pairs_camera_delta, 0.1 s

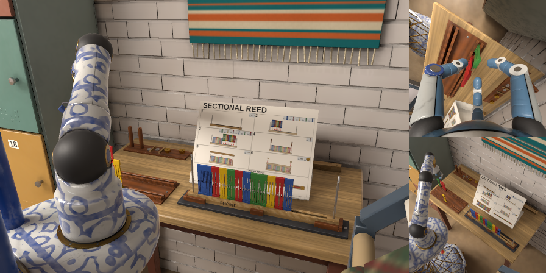R -419 2 1332, 2 92 39, 38 -37 85, 42, tips 0 -29 147, 25 14 147, -25 14 146. Base. Camera 664, -3 -92 -39

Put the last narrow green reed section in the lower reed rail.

position x=+1 y=+1 z=+1 rotation rx=+0.1 ry=+0.0 rz=+0.1 grip=-1 thumb thumb_x=+0 thumb_y=+3 thumb_z=+0 index index_x=-2 index_y=-1 index_z=+0 middle middle_x=+2 middle_y=-1 middle_z=+0
